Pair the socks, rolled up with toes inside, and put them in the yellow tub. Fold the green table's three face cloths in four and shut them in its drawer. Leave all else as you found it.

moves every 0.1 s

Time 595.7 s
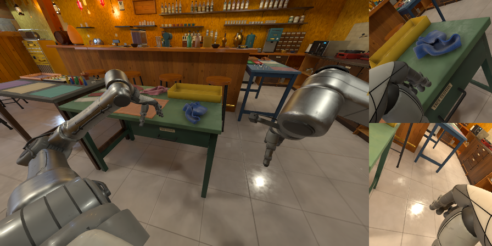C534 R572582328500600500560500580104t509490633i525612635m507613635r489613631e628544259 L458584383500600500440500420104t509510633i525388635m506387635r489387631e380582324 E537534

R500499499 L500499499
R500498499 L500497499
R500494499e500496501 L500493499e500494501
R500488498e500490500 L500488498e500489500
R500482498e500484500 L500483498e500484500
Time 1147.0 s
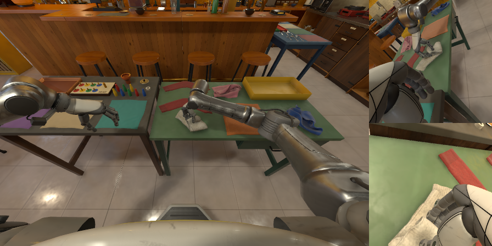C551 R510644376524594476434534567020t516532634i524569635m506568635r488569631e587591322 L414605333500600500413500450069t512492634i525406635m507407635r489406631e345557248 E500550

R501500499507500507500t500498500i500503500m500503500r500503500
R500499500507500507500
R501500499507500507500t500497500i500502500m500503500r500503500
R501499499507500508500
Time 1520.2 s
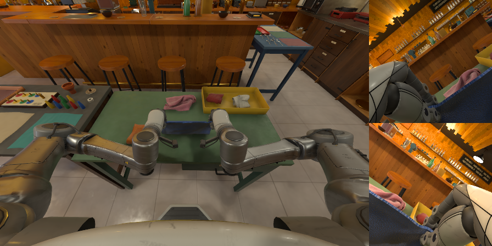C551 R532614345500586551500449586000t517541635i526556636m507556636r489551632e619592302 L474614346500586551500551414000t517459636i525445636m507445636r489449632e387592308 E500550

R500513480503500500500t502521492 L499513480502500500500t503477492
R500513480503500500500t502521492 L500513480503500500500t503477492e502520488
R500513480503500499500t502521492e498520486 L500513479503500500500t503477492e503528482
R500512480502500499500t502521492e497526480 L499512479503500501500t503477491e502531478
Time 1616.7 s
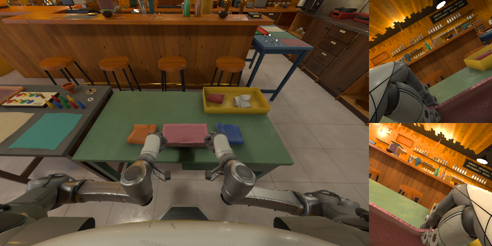C550 R527628330479582554500445584000t518544634i525558636m506557635r489551632e621623259 L475628329515583554499555416000t517460636i525446636m507446637r489448632e382620273 E500550

R499495523490502497500t501516494e489497535 L500496524490499501500t503476491
R499496523488502497500t501516494e489495534 L499496524488499501500t503476491
R499497522487501498500t501516494e492491533 L499496523487500501500t503476491
R500497520486500500500t501516494e495488531 L499497521486500500500t503476491
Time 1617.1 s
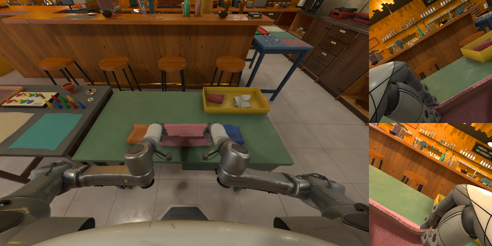C551 R527627339483591539500461592000t518544634i525558636m506557634r489551632e617621272 L475627338514591539499540408000t517460636i525446636m507446637r489448632e384616282 E500550

R500497519486500500500t501516494e496487530 L499497520486500500500t503476491
R500497519486500500500t501516494e496486529 L499497519486500500500t503476491
R500498518486500500500t501516494e495485527 L499497519486500500500t503476491
R500499517486500500500t501516494 L499498518485500500500t503476491
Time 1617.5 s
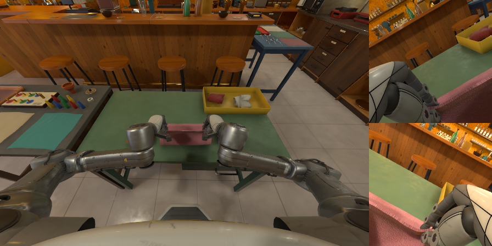C551 R526627346482597519500481598000t518544634i525558636m506557634r489551632e615615284 L475627346514597520500520402000t517460636i525446636m507446637r489448632e384610291 E500550

R501500516486501499500t501516494 L499499517485500500500t503476491
R501502515486501499500t501516494 L500501516486500500500t503476491
R500504515486500500500t501516494 L499503515486500500500t503476491
R500505515486500500500t501516494 L499504515486500501500t503476491
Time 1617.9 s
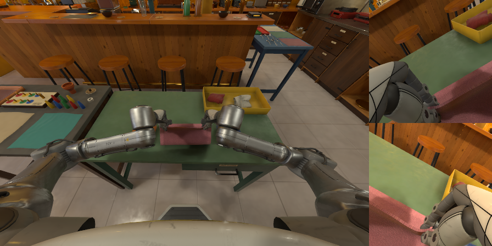C551 R526629351482598499500501600000t518544634i525558636m506557634r489551632e613610292 L474629351514599499499499400000t517460636i525446636m507446637r489448632e386605297 E500550

R500506515486500500500t501516494 L499505515486500500500t503476491e506486517
R500507515487500500500t501516494 L500506516486500500500t503476491
R500508515487500500500t501516494 L499506516486500500500t503476491
R501509516486500500500t501516494 L499507516486500500500t503476491
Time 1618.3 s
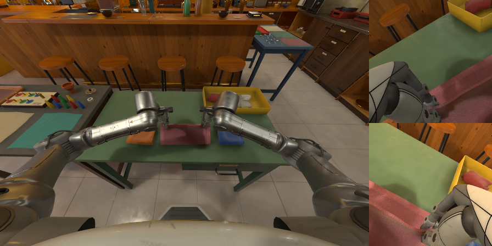C551 R526632357483596479500521598000t518544634i525558636m506557634r489551632e609606299 L474632357513597479500479402000t517460636i525446636m507446637r489448632e389600303 E500550

R501509516486500500500t501516494 L499508516486500500500t503476491
R500510516486500500500t501516494 L500510516485500500500t503476491
R500513516486500500500t501516494 L500510516485500500500t503476491
R501514517487501500500t501516494 L499512516486500500500t503476491
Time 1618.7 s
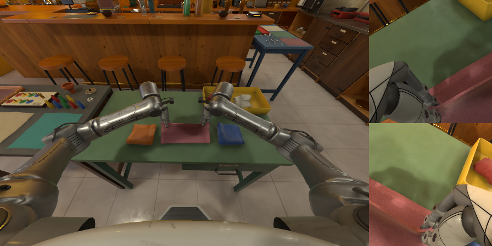C551 R526637363482590459499541591000t518544634i525558636m506557634r489551632e604603305 L474637363513590459500459409000t517460636i525446636m507446637r489448632e394597309 E500550

R500515517487501499500t501516494e484491517 L499513516486500500500t503476491
R500515516486500499500t501516494 L499514517486499500500t503476491
R500515516487500500500t501516494 L500513517487500500500t503476491
R500514515488500500500t501516494 L500512515488500500500t503476491
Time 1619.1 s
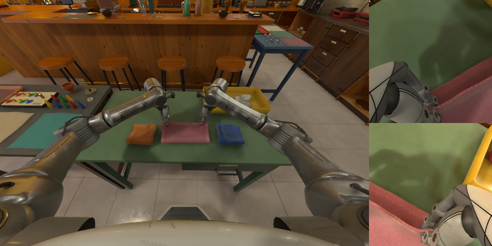C551 R526643369482580442500558581000t518544634i525558636m506557634r489551632e597600312 L474643369513580442500442419000t517460636i525446636m507446637r489448632e401595314 E500550

R500513513490500500500t501516494 L499511512490500500500t503476491
R500509509493500499500t501516494 L499508509493500500500t503476491
R500506506496500499500t501516494 L499505506495500500500t503476491
R501503503498500500500t501516494 L500502503t503476491
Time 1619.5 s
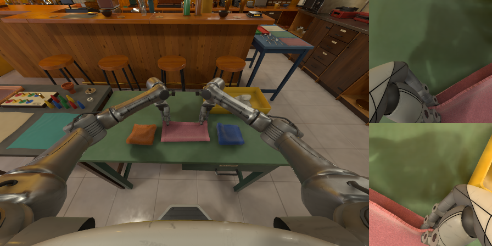C551 R526646373483573434500567575000t518544634i525558636m506557634r489551632e591598316 L474646372514574434500433426000t517460636i525447635m507446637r489448632e408594318 E500550

Rt501516494 Lt503476491
Rt501516494 Lt503476491
Rt501516494 Lt503476491
Rt501516494 Lt503476491
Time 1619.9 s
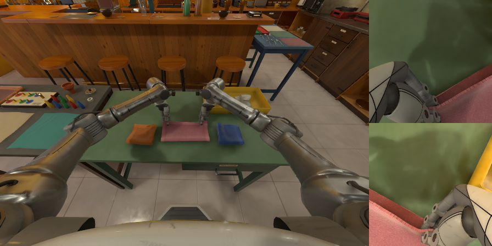C551 R526646373483573434499567575000t518544634i525558636m506557634r489551632e590598316 L474646373513574434500433425000t517460636i525447635m507446637r489448632e408594318 E500550

R500499499500499498500t501516494 L500499499500501501500t503476491
R499500499500498496500t501516494 L500500498500502502500t503476491
R498500499500496494500t501516494 L500500497500503504500t503476491
R499500499500494493500t501516494 L500500496500504506500t503476491
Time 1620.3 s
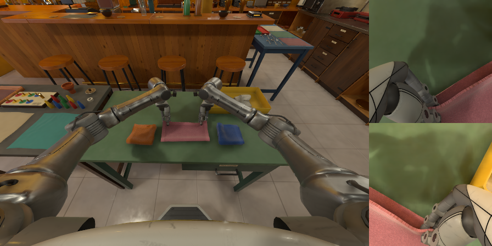C551 R525647373490574434500567574000t518544634i525558636m506557634r489551632e589597318 L474647372508574434500433425000t517460636i525447635m507446637r489448632e409594319 E500550

R499501499502494493500t501516494 L501500497501505506500t503476491
R499502499504494493500t501515494 L502501497504505505500t503476492
R499501499508496495500t501511496i498491497m500499500r500503500 L501501498508503504500t502482494i499507497m499504496r499498500
R499500499512498498500t500503499i499497498m500501500r500506500 L500500499512501502500t502488497i499503499m499502498r500497500
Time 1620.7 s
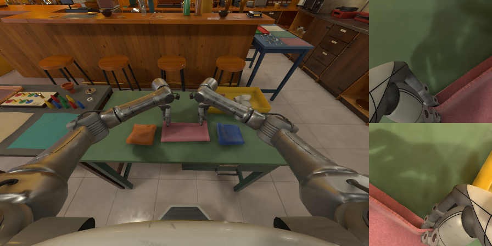C551 R525648373500579439501561579000t518544634i525558636m506557634r489553632e587596319 L474648372500579439501439421000t517460636i525446635m507445637r489448631e410593319 E500550

R500501499514500500500t499494500i499504499m500506501r500507499 L500500499514501500500t501497498i500493501m500496498r500493500
R500500499514500500500t499497501i499501499m500502501r500506500 L500500499514501500500t501494499i499498500m500500499r500497500
R500500499514500500500t499494500i499504499m500505500r500507500 L500501500514500500500t501497499i500496499m500497499r500496500
R500499500514500500500i500503500m500502500 L501500500514500500500t501495499i501493500m500499499r500499500
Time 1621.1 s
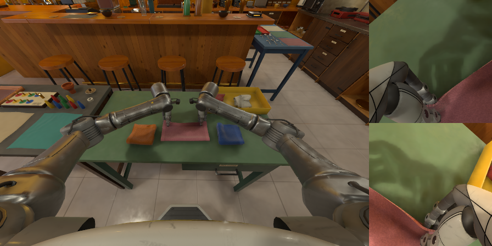C551 R525648374500590457501543590007t517539634i524562635m506562635r489561631e592599315 L474648373500590456500456410001t517458635i525442636m507441636r489442631e405596316 E500550

R500500500514500500500t499495500i500506500m500505500r500507500 L500501499514500500500t500499498i500493497m500496499r500495500
R499499500514500500500t500498500i501502500m500502500r500503500 L500500499514500499500t501498498i500496498m500499498r500499500
R499499499514500500500t499496500i500505500m500504500r500505500 L500500499514500499500t500502499i500499500m500497499r500497500e491506491
R499499499514500500500t500498500i500503501m500502500r500502500 L501500500514500500500t499505499i500499501m500497500r500497500
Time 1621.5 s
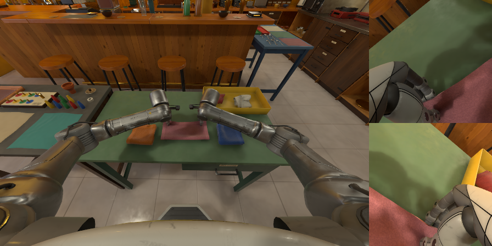C551 R525649376501597476501524597015t516535634i525566635m506566635r489567631e596603311 L474649374500597476500476403004t517458633i525437635m507438634r489439631e400599312 E500550

R500500499514500500500t499495500i500506500m500505500r500505500 L501500500514500500500t499509500i500496501m500494501r500493500
R500500500514500500500t500498500i500502500m500502500r500502500 L501500499514500500500t499505501i500498501m500497501r500496500
R499499499514500500500t499496500i500505500m500505500r500505500 L501499499514500500500t499506501i500495500m500496500r500495500
R499498499514500500500t500498500i500502500m500502500r500502500 L500499499514500500500i500497500
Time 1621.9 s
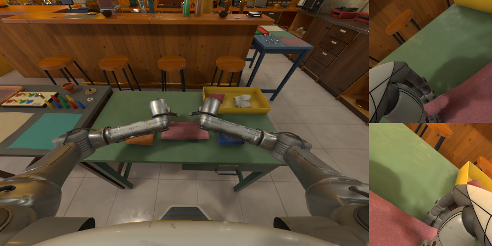C551 R525649377501600496501504600024t515531634i525571635m506571635r489572631e599607306 L475649375500600495500495400016t516466634i525433635m507433635r489433631e397603308 E500550

R500499499514500500500t499495500i500504500m500505500r500505500e507507489 L500498498514500500500t499506500i500494500m500494500r500494500
R500499499514500500500t500498500i500501500m500502500r500501500 L500498498514500500500t500502500i500499500m500498500r500498500
R500498498512500500500t499496500i500504500m500504500r500504500 L500499499512500500500t499505500i500497500m500496500r500496500
R499499498510499500500t500498500i500502500m500501500r500501500 L500499499510500500500m500499500r500498500
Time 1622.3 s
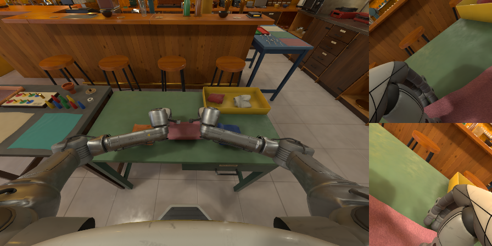C551 R525648377501599514500486599031t515527634i525574635m506575635r489575631e601610302 L475649376500599514500514401025t515471634i525429635m507429635r489428631e396607303 E500550

R500499499508499500500t499494500i500505500m500504500r500505500 L500499499508500500500t499507500i500495500m500495500r500495500
R500499499506500500500t499492500i500506500m500506500r500506500 L500499499506500500500t498509500i500493500m500493500r500493500
Rt499492500 Lt498512500i500492500m500492500r500492500
Rt499493500 L500500499t498510500
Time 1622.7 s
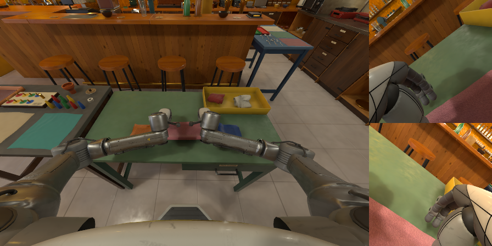C551 R525648378501598521500479598044t514520634i525581635m506580635r489581631e602612299 L475648376500598521500521402042t514479634i525421635m507421635r489420631e395609301 E500550

Lt499508500
hold
Lt499504500
R501500497501500500500t500498500 L500500499500501500500
R501501494t500500501i500499500r500499500 L500501499501502500500t500501500e497497502
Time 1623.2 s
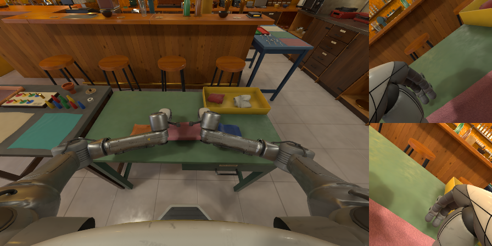C551 R525648377501598521500479598046t513519634i525581635m506581635r489581631e602612299 L475648376500598520500520402046t513482634i525420635m507420635r489419631e395609301 E500550

R502501489t500503500r500497500 L501501499501504500500t500498500i500501500r500503500
R502501486501500501500t500508499i500496500m500498500r500494500 L502501499500505500500t500492500i500504500m500502500r500506500
R502501483502501501500t500499500i500500501m500499500r500501500 L503501499500506500500t500498501i499500500m499500500r500500499
R502501481r500502500e505504491 L504501499501506499500t500497500i500502500m500501500r500501500
